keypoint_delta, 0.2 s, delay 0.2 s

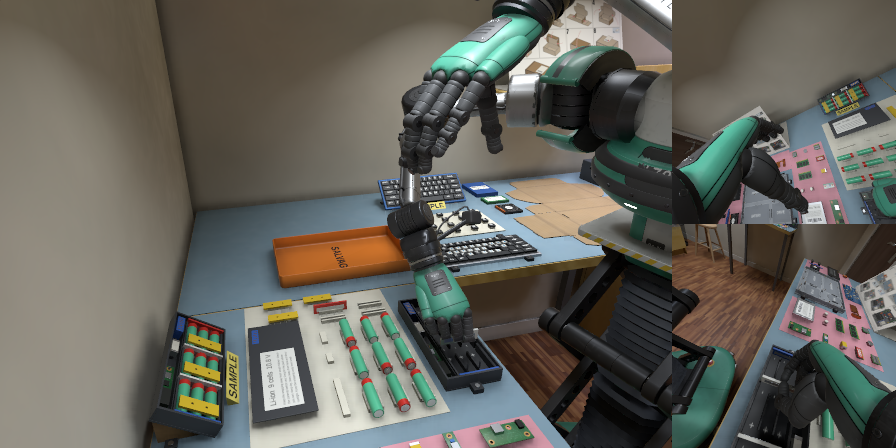R 206 491 598, 28 95 10, 14 6 -99, 0, tips 17 38 106, 19 52 108, 7 45 63, -10 43 56, -22 42 51. L 127 122 458, 0 100 0, 90 0 44, 96, tips 15 12 123, 21 -106 124, 4 -106 125, -13 -107 122, -28 -104 102. Base. Camera 531, -1 41 91, 100 3 0

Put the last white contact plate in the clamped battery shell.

R502509500500501501500501501t501504498i501496498m500500500r500499500l500500500 L500500500 B500500500
